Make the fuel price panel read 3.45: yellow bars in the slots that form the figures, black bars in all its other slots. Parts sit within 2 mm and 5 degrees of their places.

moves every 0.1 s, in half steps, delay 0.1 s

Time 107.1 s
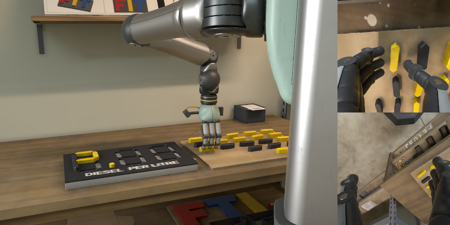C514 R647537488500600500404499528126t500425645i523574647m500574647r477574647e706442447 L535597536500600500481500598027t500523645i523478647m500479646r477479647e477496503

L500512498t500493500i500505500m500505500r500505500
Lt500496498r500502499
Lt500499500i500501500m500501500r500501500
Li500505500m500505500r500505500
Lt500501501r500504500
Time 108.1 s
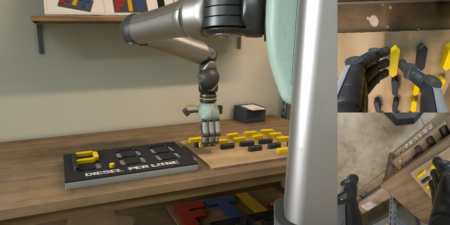C514 R647537488499600500404499528126t500425645i523574647m500574647r477574647e706442447 L533591535500600500473500596012t500515644i523485647m500485646r477486646e475494500

L445472472500464502500t500492497
L433480467500462500500
L427490466500462500500r500505499
L426496464500462500500
L430498465500462500500
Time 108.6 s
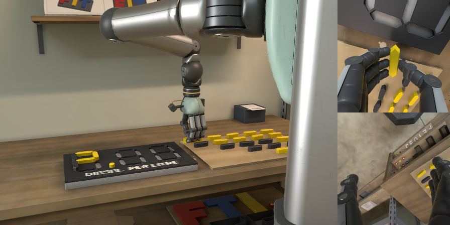C514 R646537488500600500404499528126t500425645i523574647m500574647r477574647e706442447 L516587527500600500441500581012t500515644i523486646m500486646r477486646e461491486

L428498464500462500500
L430498465500464500500
L430498465500462500500
L429498466500462500500
L428498464500464502500
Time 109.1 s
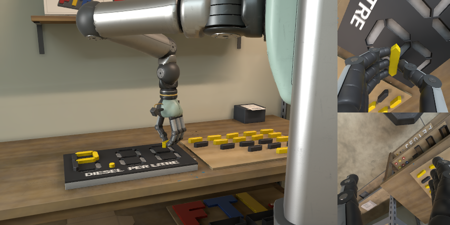C514 R647537488500600500404499528126t500425645i523574647m500574647r477574647e706442447 L496587518500600500416500555012t500515644i523486646m500486646r477486647e451489467

L430498465500464502500t500493497i500503499m500504499r500504498
L428498464500462500500t500495498i500502499r500503499
Re500498502 L427498466500462500500e485494435
L428496464500462500500
L430496465500462500500
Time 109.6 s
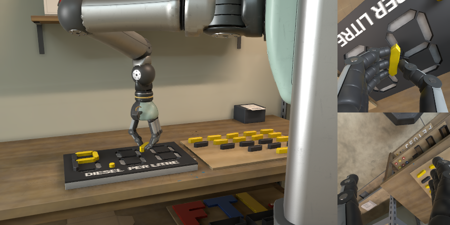C514 R647537488500600500404500528126t500425645i523574647m500574647r477574647e706442447 L474587508500600500402500519012t500515644i523486646m500486646r477486647e447486449

L428498464500462502500
L429498466500464502500
L428498464500464500500
L428498464500462500500e498500453
L432498465502462500500
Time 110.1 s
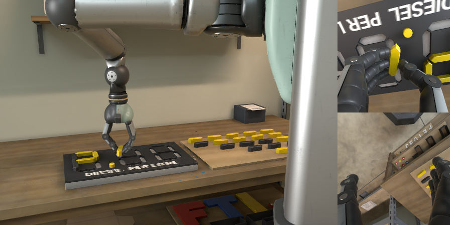C514 R647537488500600500404499528126t500425645i523574647m500574647r477574647e706442447 L454587499500600499401500484012t500515644i523486646m500486646r477486647e446484435

L447498472502466500500
L463498480500472502500
L482498490500482502500
hold
hold
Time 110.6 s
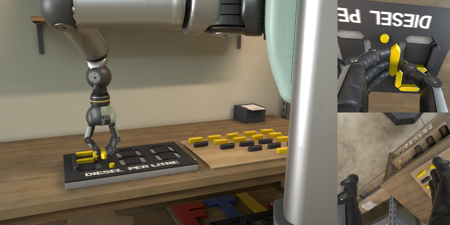C514 R647537488500600500404500528126t500425645i523574647m500574647r477574647e706442447 L447587496500600500406500466012t500515644i523486646m500486646r477486647e446484430

hold
L489506496500498500500
L477514493500496500500
L479518493500496500500
L489518496
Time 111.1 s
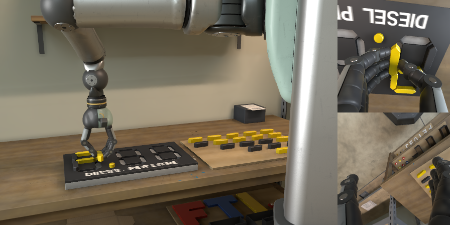C514 R647537488500600500404500528126t500425645i523574647m500574647r477574647e706442447 L443590495500600500407500464012t500515644i523486646m500486646r477486647e446484430

L497518497
L500514498
L501510496
L501508496
L503504497
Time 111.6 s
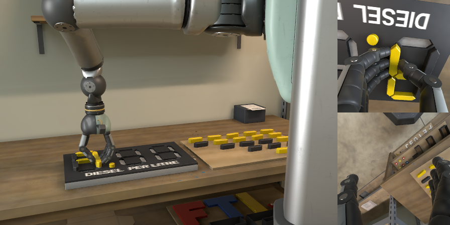C514 R647537488500600500404499528126t500425645i523574647m500574647r477574647e706442447 L443594495500600500407500464012t500515644i523486646m500486646r477486647e446485432

hold
hold
L501500496
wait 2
Lt500497499i500501500m500502500r500502500
L500500498t500499500i500500501m500500501r500501500
Lt500501500i500499500m500499500r500499500
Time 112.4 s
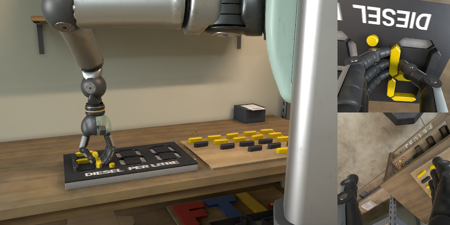C514 R647537488500600500404499528126t500425645i523574647m500574647r477574647e706442447 L443594494500600500407500464013t500516645i523486647m500486647r477486646e446485432

hold
Lt500501500i500499500m500498500r500498500
Lt500502500i500498500m500498500r500498500
Lt500506500i500495500m500493500r500493500
L502496498t500511500i500491500m500488500r500488500
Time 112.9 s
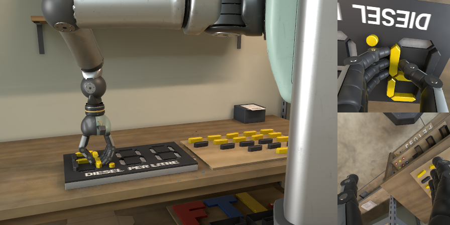C514 R647537488500600500404500528126t500425645i523574647m500574647r477574647e706442448 L443595494500600500407500464017t500518644i523484646m500484646r477484646e446485432

L504478499500502500500t500516500i500488500m500484500r500483500e500502492
L510458500500508500500t500511500i500491500m500490500r500489500e501500486
L532460505500516500500t500505500m500496500r500496500
L557476510500526500500m500501500
L580486517500530500500t500499500
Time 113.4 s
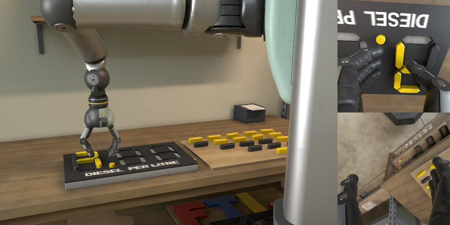C514 R647537487500600500404499528126t500425645i523574647m500574647r477574647e706442447 L449588496500600500403500476042t500531645i523472646m500471646r477471646e446484430

L596492521500530500500
L606494521500530500500e499510545
L608496519500530500500e502516556
L604498518500530500500
L606498521500530498500
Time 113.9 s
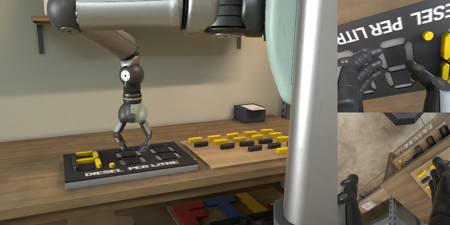C514 R647537488500600500404500528126t500425645i523574647m500574647r477574647e706442447 L477587502499600500400499504041t500530645i523472646m500472646r477471646e446486443

L606498521500530498500
L606498521500530500500
L606498521500530500500
L604498520500530498500
L604498518500530500500
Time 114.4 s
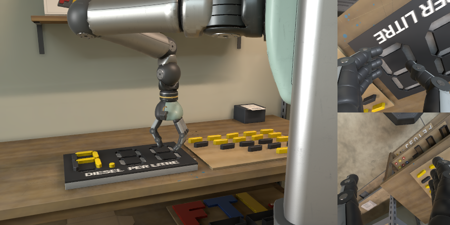C514 R647537488500600500404500528126t500425645i523574647m500574647r477574647e706442447 L505587508500600500405500532041t500530645i523472646m500472646r477471646e452489467

L606498519500530500500
L606498521500530500500e559510605
L604498520500530500500e567504600
L606498521500530498500e581496599
L606498519500530498500e590484595
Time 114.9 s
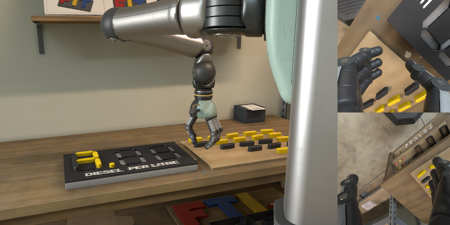C514 R647537488500600500404500528126t500425645i523574647m500574647r477574647e706442447 L534587514500600500418500557041t500530645i523472646m500472646r477471646e469491495

L606496521500530500500e597474590
L604498520500530500500e603472581
L604498520500530500500e606482568
L604498520500530500500e602492559
L606498521500530498500e603498546
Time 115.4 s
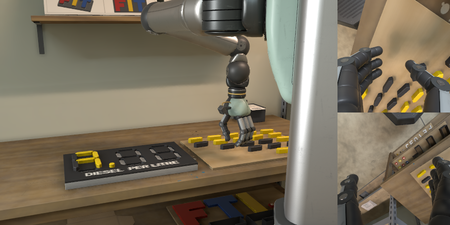C514 R647537488500600500404500528126t500425645i523574647m500574647r477574647e706442447 L562587520499600499438500578041t500530645i523472646m500472646r477471646e497486515

L606498521500530498500e602500538
L604498520500530500500e604500532
L604500520500530500500e605502525
L606506521502530498500e607504517
L601514517502530498500
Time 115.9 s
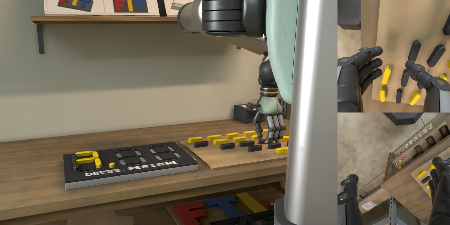C514 R647536488500600500404499528126t500425645i523574647m500574647r477574647e706442447 L594588527499600500465500593041t500530645i523472646m500472646r477471646e525486523

L579522513500528498500
L555524510500524500500
L523514505
L506504499502504498500
hold
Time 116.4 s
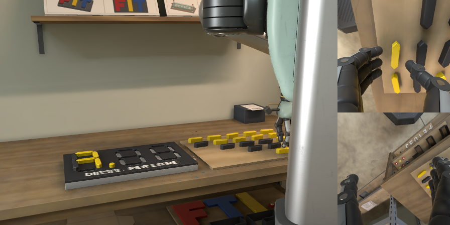C514 R647537488499600500404499528126t500425645i523574647m500574647r477574647e706442448 L604592529499600500478500598041t500530645i523472646m500472646r477471646e539488523

hold
L498498500
hold
L498498500
L496498499
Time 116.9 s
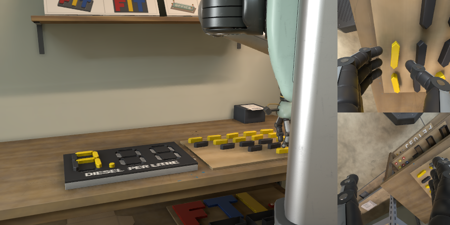C514 R647537488499600500404499528126t500425645i523574647m500574647r477574647e706442447 L604592529500600500478500598041t500530645i523472646m500472646r477471646e539488523

L496498499
hold
hold
L500514500t500499500i500501500m500501500r500501500
L500530500498498500500t500495500i500505500m500505500r500504500
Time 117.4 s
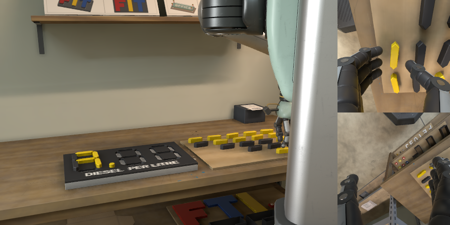C514 R647537487499600500404499528126t500425645i523574647m500574647r477574647e706442448 L604593529500600500478500598040t500530645i523472646m500472646r477472646e539489523

L500532500t500492500i500508500m500508500r500508500
L498524500t500489500i500511500m500511500r500510500
L498512498t500489500i500512500m500511500r500511500
Lt500488500i500511500m500511500r500511500
Lt500498500i500501500m500501500r500501500
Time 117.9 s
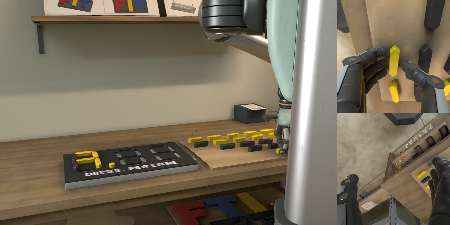C514 R647537488499600500404499528126t500425645i523574647m500574647r477574647e706442448 L604599529500600499477501597015t500518645i523486647m500485647r477484646e540493523

Lt500495498i500502499m500502499r500502499
Lt500492496i500503498m500504498r500503498
L498494500t500491496
L496474499t500492497i500505498r500504499
L491454496
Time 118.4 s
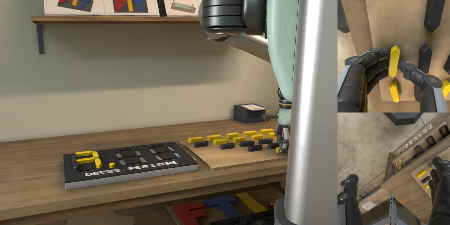C514 R647537488499600500404499528126t500425645i523574647m500574647r477574647e706442447 L604596529500600499477501597012t500515644i523486646m500486646r477485646e539492523

L470452489t500493498i500504499
L443462482500498500500m500505499
L417472476e420476499
L400482472500498500500
L394490471500498500500
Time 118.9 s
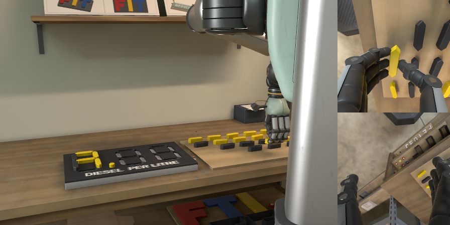C514 R647537487499600500404499528126t500425645i523574647m500574647r477574647e706442447 L587587525500600500476500597012t500515644i523486646m500486646r477485646e521485522

L392496469
L394498469500498502500
L394498469
L396498470498498500500
Re500502502 L395500467498498500500e399496446
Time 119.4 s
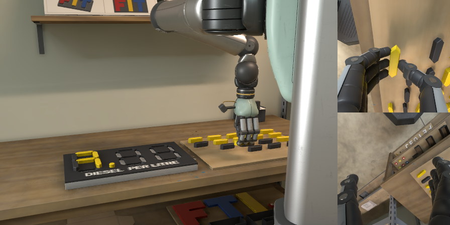C514 R647537488499600500404499528126t500425645i523574647m500574647r477574647e706442447 L558587517500600500474500597012t500515644i523487646m500486647r477485646e492485513

L393500467
L396498470500498502500
L394498469
L395498467500498500500
L396498468500498500500
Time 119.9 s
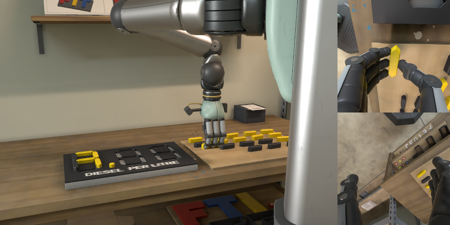C514 R647537488499600500404499528126t500425645i523574647m500574647r477574647e706442447 L529587509500600499472501596012t500515644i523487646m500486647r477485646e465486491

L396498470
L396498470500498502500
L394498469
L398500468500498500500
L398500468
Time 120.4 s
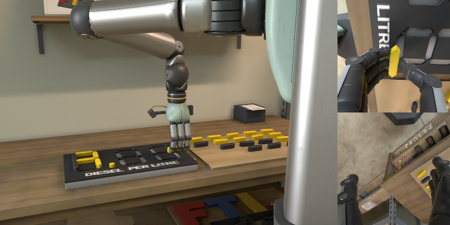C514 R647537488499600500404499528126t500425645i523574647m500574647r477574647e706442447 L498587500501600499471501596012t500515644i523487646m500486647r477485646e449490457

Re500500500 L398498468500498502500e483488400
Re498500500 L398498470502496502500e490468414
L396498470e495470417
L396498470
L398498470500498500500
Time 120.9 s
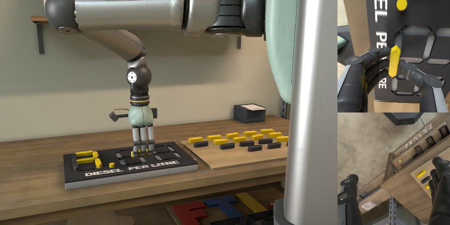C514 R647537488499600500404499528126t500425645i523574647m500574647r477574647e706442447 L472587493500600500469500595012t500515644i523487646m500486647r477485646e446485432

L395498467
L398498470e506490454
L400498468500498502500e506494464
L421498475e503496474
L446498482500498500500
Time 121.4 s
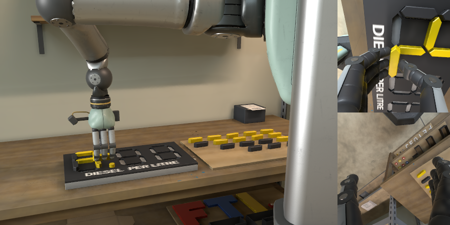C514 R646537488500600500404500528126t500425645i523574647m500574647r477574647e706442447 L445587485500600499468501595012t500515644i523487646m500486647r477485646e447482421

L473498490
Li500505499m500506498r500505499
hold
hold
hold
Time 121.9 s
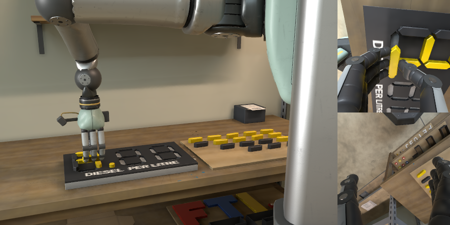C514 R647537488500600500404499528126t500425645i523574647m500574647r477574647e706442447 L442587484500600499467501594012t500516644i523487647m500486646r477486646e447482420

hold
hold
L505498497
hold
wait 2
L487506493500496500500
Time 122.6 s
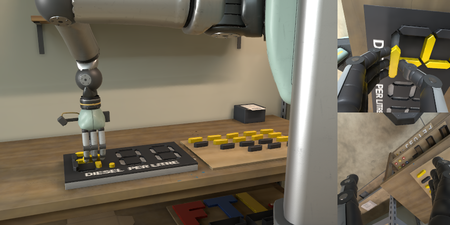C514 R647537488500600500404500528126t500425645i523574647m500574647r477574647e706442447 L442587484500600499467501594012t500516644i523487647m500486646r477486646e447482420

L476514489500494500500
L480518488502494500500
L489518494
L497516495
L502514498
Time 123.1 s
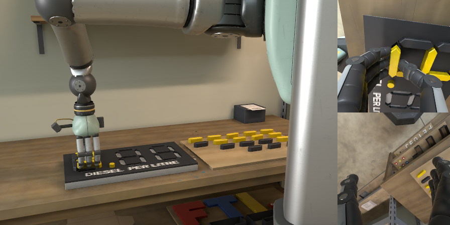C514 R646537488500600500404500528126t500425645i523574647m500574647r477574647e706442447 L438592483500600500463500593012t500516644i523487647m500486646r477486646e447482420

L503512497
L500508498
L498504498
hold
hold
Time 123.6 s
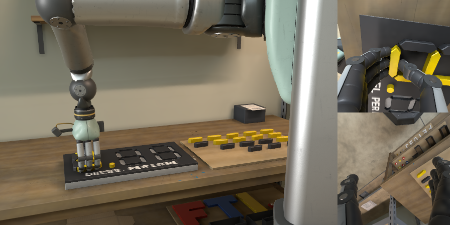C514 R647537488500600500404499528126t500425645i523574647m500574647r477574647e706442447 L438595483500600500463500593012t500516644i523487647m500486646r477486646e447483421

Lt500495499i500503499m500504499r500503499
Lt500498500i500501500m500501500r500501500
Lt500501500i500499500m500499500r500499500
hold
Li500499500m500499500r500499500
Lt500501500i500499500m500499500r500499500
Lt500504500i500497500m500497500r500497500
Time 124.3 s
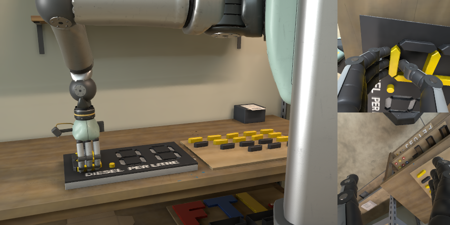C514 R647537488500600500404500528126t500425645i523574647m500574647r477574647e706442447 L438594483500600500463500593015t500517645i523486647m500485647r477484647e447483421

L502496498t500508500i500490500m500491500r500493500
L504478499t500513500i500487500m500488500r500490500e501498494
L510460500r500491500e503496486
L529462508500500500500t500507500e501500494
L554474518r500497500
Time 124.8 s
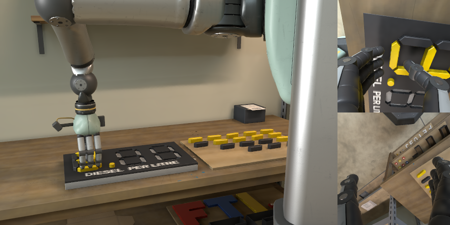C514 R647537487500600500404500528126t500425645i523574647m500574647r477574647e706442447 L441589483500600500463500593038t500529645i523473647m500473647r477474647e448482419

L576486528t500501500r500498500
L593492534500502500500
L599494535
L601496534e494516556
L601498534e496518567
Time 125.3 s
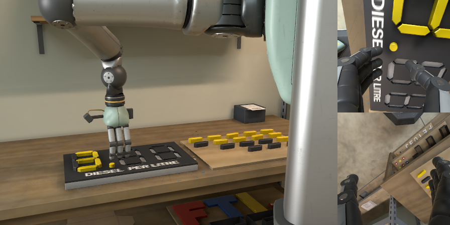C514 R647537488500600500404500528126t500425645i523574647m500574647r477574647e706442447 L465587493500600500464500593040t500530645i523472647m500472647r477472647e446484430

L597498535e498516575
L601498536500502500500
L601498536
L601498536
L599498533
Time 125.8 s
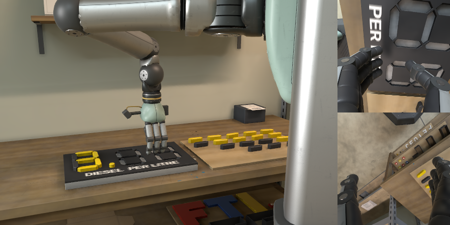C514 R647537488500600500404500528126t500425645i523574647m500574647r477574647e706442447 L494587504500600499465500594040t500530645i523472647m500472647r477472647e447487453

L601498534
L599498534500502500500
L599498535
L599498535
L601498534
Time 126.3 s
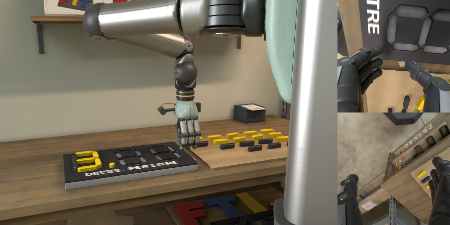C514 R647537488500600500404500528126t500425645i523574647m500574647r477574647e706442447 L519587513500600499466501594040t500530645i523472647m500472647r477472647e459491482

L599498534e570506595
L601498534502502498500e577494590
L601496536e587478588
L601496536e597474584
L597498535e595484571
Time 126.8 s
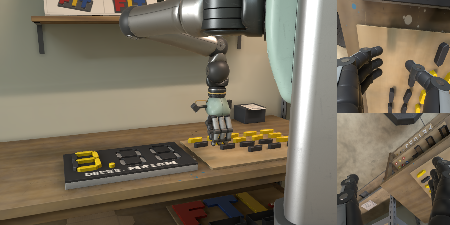C514 R647537488500600500404500528126t500425645i523574647m500574647r477574647e706442447 L546587523500600500466500594040t500530645i523472647m500472647r477472647e481488506

L599498534500502500500e596498559
L599500534e601488554
L599506535e605488547
L593512534e598500537
L576520527
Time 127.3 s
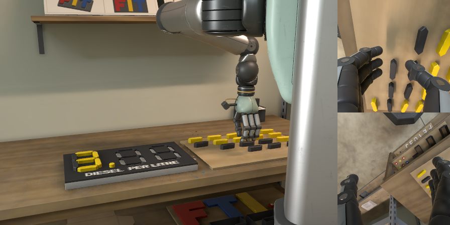C514 R647537488500600500404500528126t500425645i523574647m500574647r477574647e706442447 L573588533500600499467500594040t500530645i523472647m500472647r477472647e508486520

L554522518
L525514507
hold
hold
hold
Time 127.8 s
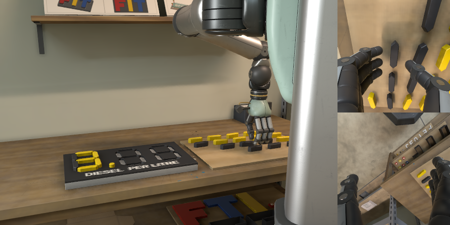C514 R647537487499600500404499528126t500425645i523574647m500574647r477574647e706442447 L580591536500600500467500594040t500530645i523472647m500472647r477472647e516488521

hold
hold
hold
hold
L497498497
hold
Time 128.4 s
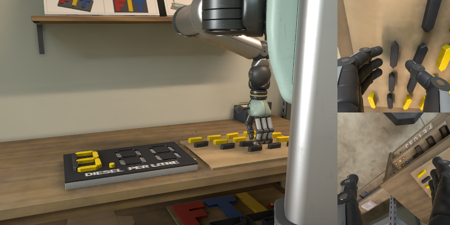C514 R647537488499600500404499528126t500425645i523574647m500574647r477574647e706442447 L580591536500600500467500594040t500530645i523472647m500472647r477472647e515488521

hold
hold
L500516500t500497500i500504500m500504500r500504500
L502532500t500493500i500508500m500507500r500507500
L500534498t500490500i500511500m500511500r500510500
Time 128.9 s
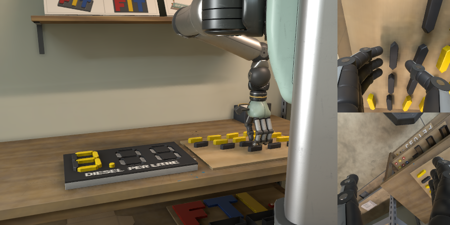C514 R647537487499600500404499528126t500425645i523574647m500574647r477574647e706442447 L580595536500600500467500594035t500528645i523475647m500475647r477475647e516490521

L500524498t500488500i500512500m500512500r500511500
L501514496t500488500i500511500m500511500r500512500
Lt500493500i500506500m500506500r500506500
Lt500495500i500504500m500504500r500505500
L498498498500498500500t500498499i500502499m500502499r500501499
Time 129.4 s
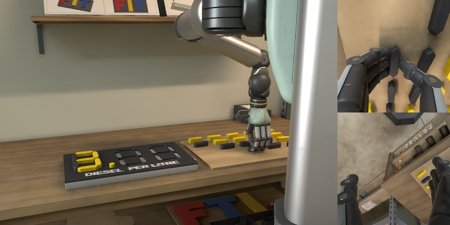C514 R647537487499600500404499528126t500425645i523574647m500574647r477574647e706442447 L580599536500600500467500594013t500517646i523487647m500486647r477486647e517493521

Lt500494497i500504498m500504498r500503498
L498494500t500490495i500505497m500506497r500505497
L496474499i500505498m500505498
L490454498t500490496m500506498
L470452496r500505499
